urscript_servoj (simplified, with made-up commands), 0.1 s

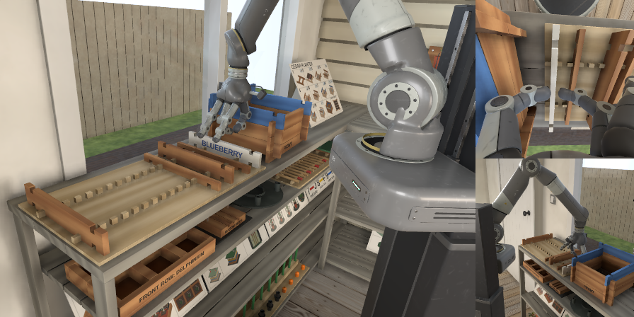R joints 43 31 -16 108 1 51 -131, 357 -420 101, 2 3 -100, 64 77 4, 12, tips 0 -19 158, 30 124 157, 0 16 160, -30 122 159. Torso joints 790. Base. Camera 434 618 448, -9 -92 -39, -100 7 6
servoj([0.7473, 0.5328, -0.2784, 1.8901, 0.0196, 0.8941, -2.2907])
rq_move(235)
set_thumb([0.000, -0.019, 0.158])
set_index([0.030, 0.124, 0.157])
set_middle([0.000, 0.016, 0.160])
set_ring([-0.030, 0.122, 0.159])
set_torso([0.790])
set_base([0.000, 0.000, 0.0000])

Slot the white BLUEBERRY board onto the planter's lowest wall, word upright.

servoj([0.7534, 0.5974, -0.2653, 1.8213, 0.0293, 0.8986, -2.2853])
rq_move(234)
set_ring([-0.030, 0.126, 0.156])
set_base([0.000, 0.000, -0.0003])
